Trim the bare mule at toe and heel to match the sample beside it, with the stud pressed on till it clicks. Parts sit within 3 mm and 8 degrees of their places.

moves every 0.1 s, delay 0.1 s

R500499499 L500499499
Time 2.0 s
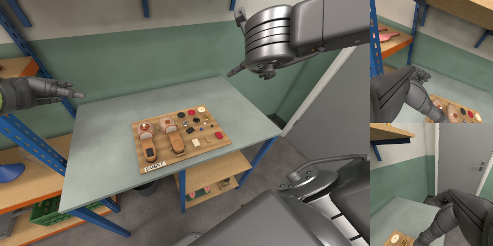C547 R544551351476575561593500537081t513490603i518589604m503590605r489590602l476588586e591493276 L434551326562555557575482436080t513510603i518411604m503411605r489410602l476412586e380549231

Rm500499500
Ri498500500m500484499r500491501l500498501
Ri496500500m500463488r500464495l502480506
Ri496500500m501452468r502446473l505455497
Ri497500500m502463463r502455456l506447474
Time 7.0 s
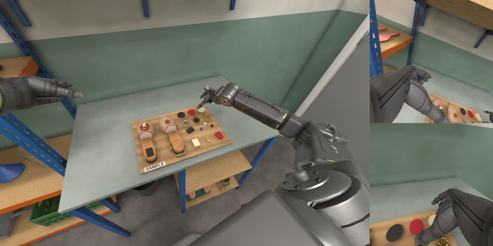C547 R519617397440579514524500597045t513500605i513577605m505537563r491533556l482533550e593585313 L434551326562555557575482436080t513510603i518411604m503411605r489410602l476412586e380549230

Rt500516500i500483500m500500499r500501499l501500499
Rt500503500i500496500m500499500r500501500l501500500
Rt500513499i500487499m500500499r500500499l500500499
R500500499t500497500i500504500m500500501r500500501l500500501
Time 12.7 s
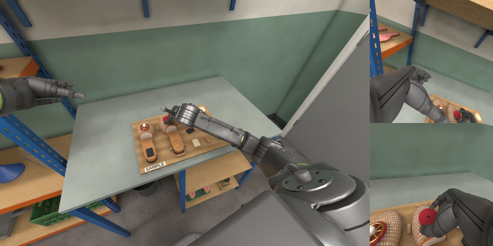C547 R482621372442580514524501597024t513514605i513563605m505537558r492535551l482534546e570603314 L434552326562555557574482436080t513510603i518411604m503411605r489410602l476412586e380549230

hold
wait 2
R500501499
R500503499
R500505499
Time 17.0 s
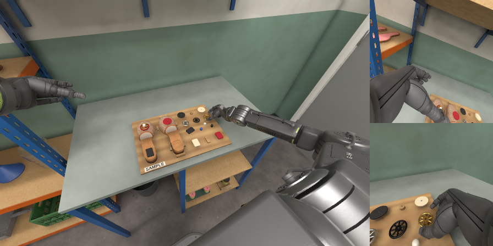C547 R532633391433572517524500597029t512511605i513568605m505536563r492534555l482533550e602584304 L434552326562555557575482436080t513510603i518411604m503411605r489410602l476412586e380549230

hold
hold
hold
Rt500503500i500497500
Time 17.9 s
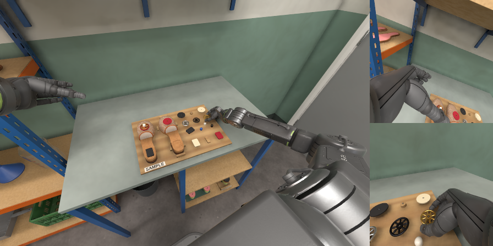C547 R531636391433572517524500597020t513516605i513561606m505536563r492534555l482533550e601586304 L434551326562555557575482436080t513510603i518411604m503411605r489410602l476412586e380549230

Rt500503499i500496499m500500499l501500499
Rt500504499i500496499m500500498r500501498l501500498
Rt501507499i501493499m500500497r500500498
Rr500500497l500500498
Rm500500497r500500498l500500498
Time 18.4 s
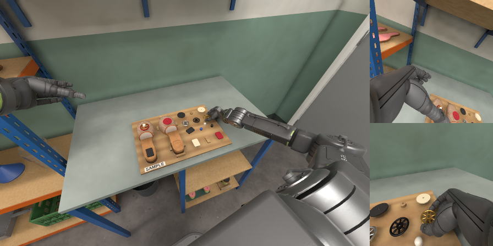C547 R531636391433572517524500597019t513517605i513561606m505537560r492534554l483533549e601586304 L434551326562555557575482436080t513510603i518411604m503411605r489410602l476412586e380549230

hold
hold
R497491497
R493483495
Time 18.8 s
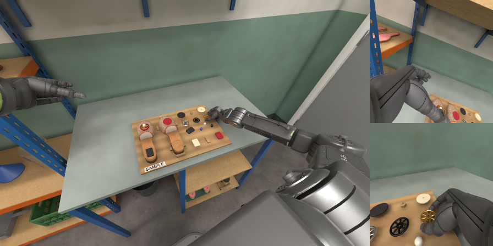C547 R531635391433572517524500597019t513517605i513561606m505537558r492534552l482533547e601586304 L434551326562555557574482436080t513510603i518411604m503411605r489410602l476412586e380549230

R480476488
R466473481
R454471475500501500500e489513504
R447470472e483519506
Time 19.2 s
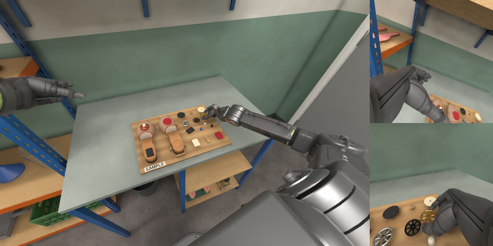C547 R522628386433572517525500597019t513517605i513561606m505537558r492534552l482533547e600587304 L434551326562555557575482436080t513510603i518411604m503411605r489410602l476412586e380549230

R443471470501502500500e476523509
R441474469e470528509
R441479468
R443484469500501500500
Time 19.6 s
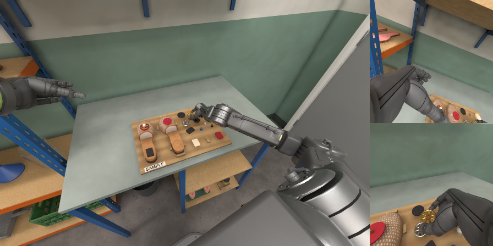C547 R505620377433572519527499596019t513517605i513561606m505537558r492534552l482533547e592595306 L434552326562555557575482436080t513510603i518411604m503411605r489410602l476412586e380549230

R451489473
R462493479
R476496486
hold
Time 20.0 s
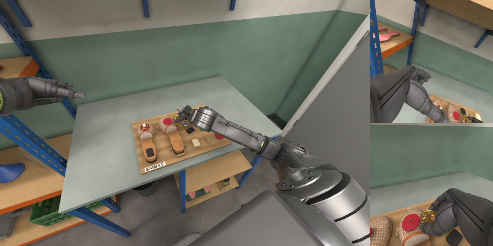C547 R492618370434572519527500596019t513517605i513561606m505537558r492534552l482533547e582602308 L434552326562555557575482436080t513510603i518411604m503411605r489410602l476412586e380549230

hold
hold
hold
Rt499506499m500500499r500501499l500501499
hold
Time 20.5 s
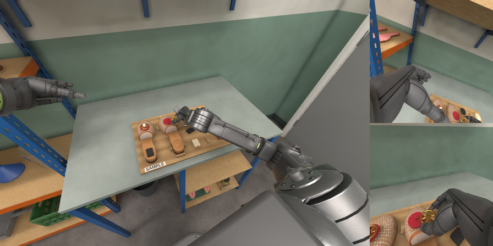C547 R490618369433572519527500596019t513517605i513561606m505537558r492534552l482533547e581603308 L434552326562555557574482436080t513510603i518411604m503411605r489410602l476412586e380549230

R500500499
hold
hold
R501500500
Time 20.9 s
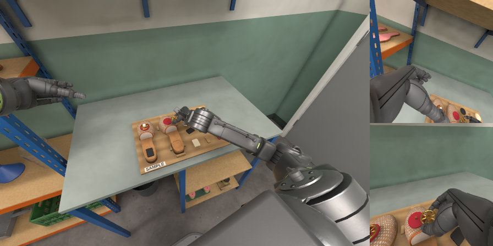C547 R490618370433572519527500596019t512517605i513561606m505537557r492535551l482534546e581603308 L434552326562555557574482436080t513510603i518411604m503411605r489410602l476412586e380549230

hold
hold
Rt501506499
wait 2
R489500502
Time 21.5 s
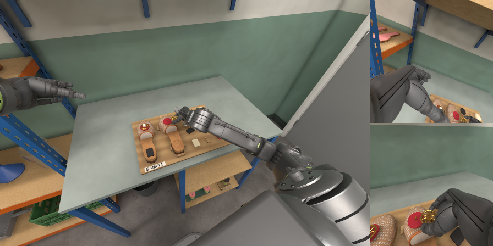C547 R490618370433572519527500596019t512517605i513561606m505537557r492535551l482534546e581603308 L434552326562555557574482436080t513510603i518411604m503411605r489410602l476412586e380549230

R479501505500501500500
R474502507
R476502506
R484503504499500500500
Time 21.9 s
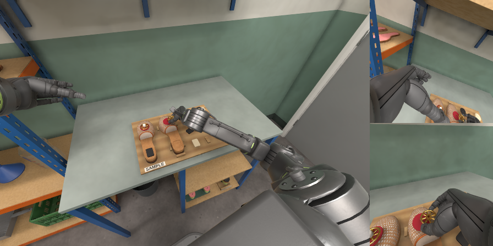C547 R485619371434572519528500596019t512517605i513561606m505537557r492535551l482534546e574606310 L434552326562555557575482436080t513510603i518411604m503411605r489410602l476412586e380549230

R492504501
R497505500
R499506499
R500506499e500500501
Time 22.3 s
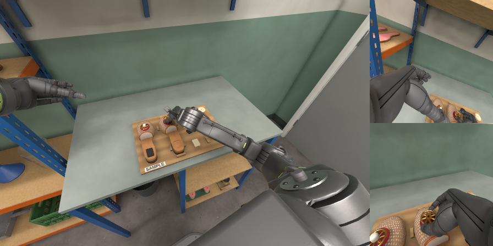C547 R482620372434572519528501596019t512517605i513561606m505537557r492535551l482534546e571607310 L434552326562555557574482436080t513510603i518411604m503411605r489410602l476412586e380549230

R500505499
Rt502506499
hold
hold
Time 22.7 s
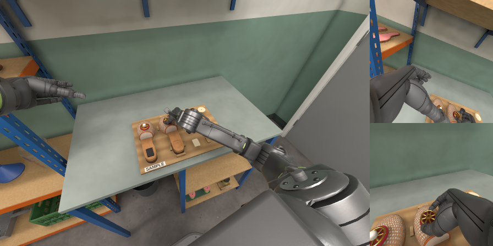C547 R482622372434572519528501596019t513517605i513561606m505537557r492535551l482534546e572606310 L434551326562555557574482436080t513510603i518411604m503411605r489410602l476412586e380549230

hold
R500501499
R500502499t500505499i500495499
Rt500502500i500498500
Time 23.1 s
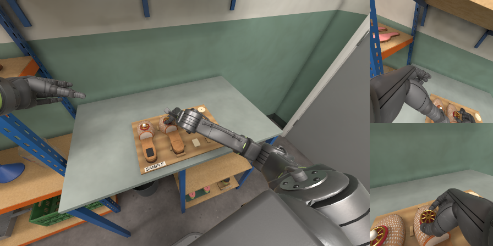C547 R482622372434572519528501596019t514517605i513561606m505537557r492535551l482534546e572607310 L434551326562555557574482436080t513510603i518411604m503411605r489410602l476412586e380549230

Rt500499500i500501500
Rt500499500
Rt500498500i500502500
Rt500497500i500503500
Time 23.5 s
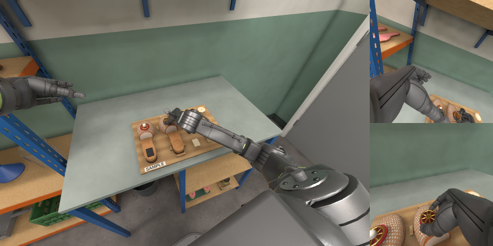C547 R482622372434572519528501596021t513515605i513562606m505537557r492535551l482534546e572607310 L434551326562555557574482436080t513510603i518411604m503411605r489410602l476412586e380549230

Rt500495500i500506500m500500501r500500501l500500501
Rt500497500i500504500m500500503r500500502l500499502
Rm500500504r500499503
Rm500500504l500499502
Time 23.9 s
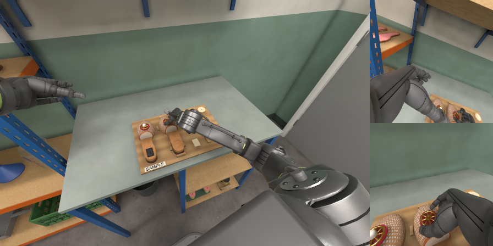C547 R482622372434572519528501596028t513512605i513567606m505536559r492535552l482533547e572607310 L434551326562555557574482436080t513510603i518411604m503411605r489410602l476412586e380549230

R501498499t499500500r500499502
R502491499r500500502l500500501
R505484500t499503500i500497500m500500501l500500502
R517483501500503499500t500505500i500494500
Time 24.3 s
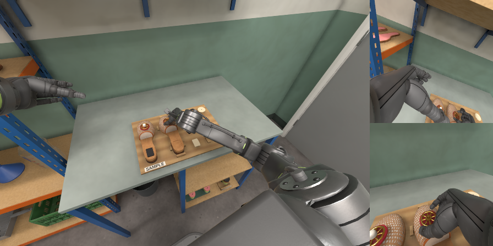C547 R482621372434572519528501596028t513512605i513567606m505536562r492534555l482533549e572606311 L434551326562555557574482436080t513510603i518411604m503411605r489410602l476412586e380549230

R531488502500505499500t500505500
R546495502500507498500t500505500i500493500
R556502503499509498500t500505500e541483488
R561508503499510497500t500505500e543481485
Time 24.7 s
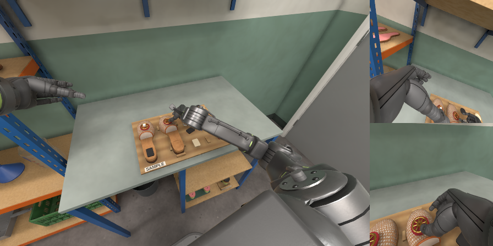C547 R491618373436573522533500594019t513517605i513560606m505536562r492534556l482533550e581603309 L434551326562554557574482436080t513510603i518411604m503411605r489410602l476412586e380549230

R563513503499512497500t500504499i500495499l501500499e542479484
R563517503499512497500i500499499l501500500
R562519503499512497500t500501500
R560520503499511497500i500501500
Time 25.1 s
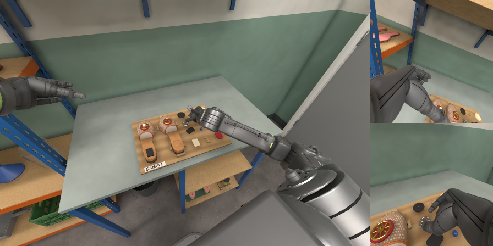C547 R511622375441575529544501590012t513522604i513556605m505536562r492534556l482533550e594596303 L434551326562555557574482436080t513510603i518411604m503411605r489410602l476412586e380549230

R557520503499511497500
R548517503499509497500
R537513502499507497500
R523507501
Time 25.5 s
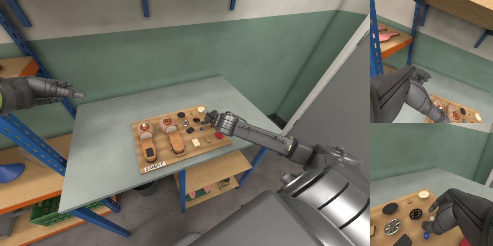C547 R528628376446577534553500585013t513521605i513557605m505536562r492534556l483533550e602590298 L434551326562555557574482436080t513510603i518411604m503411605r489410602l476412586e380549230

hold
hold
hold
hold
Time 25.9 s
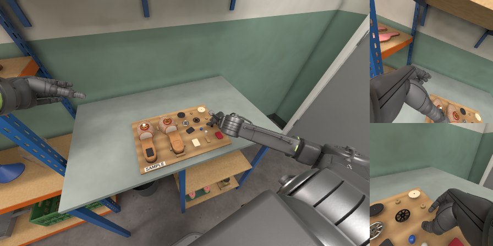C547 R532630377448578535556500583013t513521605i513557605m505536562r492534556l483533550e603589298 L434551326562555557574482436080t513510603i518411604m503411605r489410602l476412586e380549230

hold
R500499496500496500500
R501499494500492500500e510483500
R502499491500485500500
R503500488500481500500
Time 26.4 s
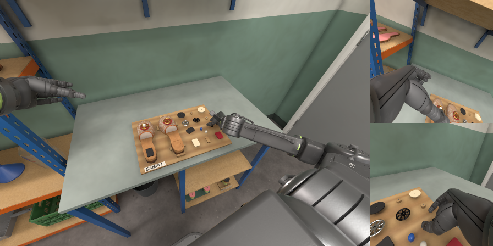C547 R532630376446578531550500587013t513521605i513557605m505536562r492534556l483533550e605585298 L434551326562555557574482436080t513510603i518411604m503411605r489410602l476412586e380549230

R503499487500477500500
R503499486500476500500
R503498485500476501500
R503499483500477501500
